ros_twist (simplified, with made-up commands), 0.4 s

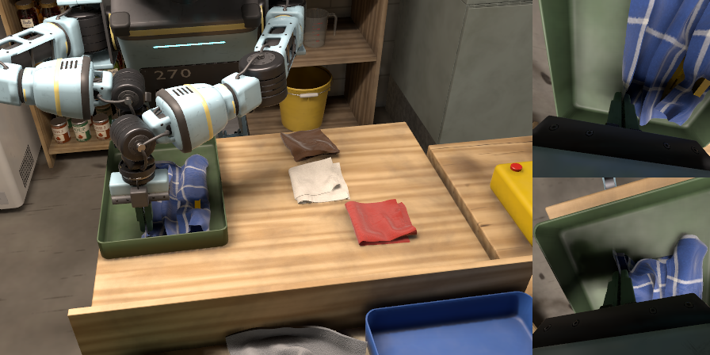R 347 -129 37, -8 2 -100, 0 100 2, 2. L 557 -122 33, 8 -2 -100, 0 100 -2, 2. Base. Camera 1440 21 832, -78 10 -62, 14 99 -1

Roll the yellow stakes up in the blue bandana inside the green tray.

right_twist: {linear: {x: -0.001, y: 0.000, z: 0.009}, angular: {x: 0.00, y: 0.00, z: 0.00}}
right_gripper: {position: 0.000}
left_twist: {linear: {x: 0.002, y: 0.000, z: 0.015}, angular: {x: 0.00, y: 0.00, z: 0.00}}
left_gripper: {position: 0.000}
cmd_vel: {linear: {x: 0.000, y: 0.000}, angular: {z: 0.000}}
